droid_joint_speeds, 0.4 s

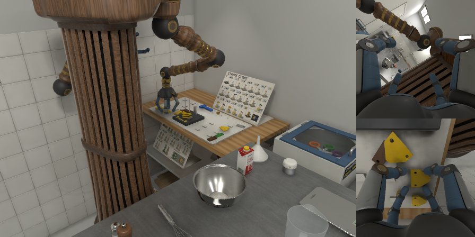R joints 21 62 -116 100 56 -73 -24, 489 45 895, 1 0 -100, -42 91 0, 67, tips 0 -43 178, 43 0 179, 0 43 179, -43 0 179. L joints -48 -36 51 141 136 -82 130, 258 94 1388, -25 -92 30, 38 19 90, 138, tips 0 79 179, 78 0 179, 0 -79 179, -78 0 179. Torso joints 574. Base. Camera -1034 -995 1714, 76 48 -44, 52 -85 -2

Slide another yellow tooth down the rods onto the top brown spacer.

[0.00, -0.01, 0.00, -0.03, 0.03, 0.02, -0.05, 0.71, 0.000, 0.013, 0.000, -0.017, -0.001, 0.000, 0.000, -0.015, 0.000, 0.014, 0.000, 0.000, 0.00, 0.00, 0.00, 0.00, 0.00, 0.00, 0.00, 0.29, 0.000, 0.000, 0.000, 0.000, 0.000, 0.000, 0.000, 0.000, 0.000, 0.000, 0.000, 0.000, 0.000, 0.000, 0.000, 0.000]
